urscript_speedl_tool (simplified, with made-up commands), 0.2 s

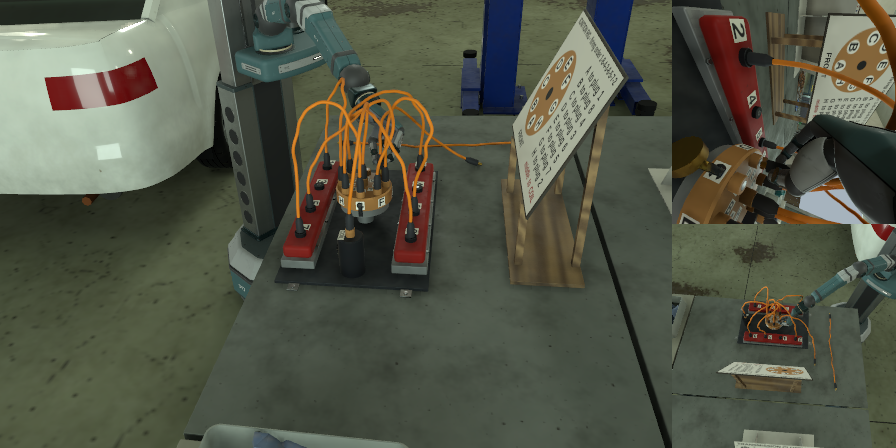R 61 661 1278, -27 59 -76, 94 -1 -34, 3, tips 16 33 124, 16 57 125, 7 45 63. Base. Camera 1660, -4 55 84, 100 7 0

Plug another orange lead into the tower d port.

speedl(in_tool([0.011, 0.000, 0.010, 0.00, 0.00, 0.00]), a=5)
rq_move(255)
set_thumb([0.000, 0.000, 0.000])
set_index([0.000, 0.000, 0.000])
set_middle([0.000, 0.000, 0.000])
set_base([0.000, 0.000, 0.00])
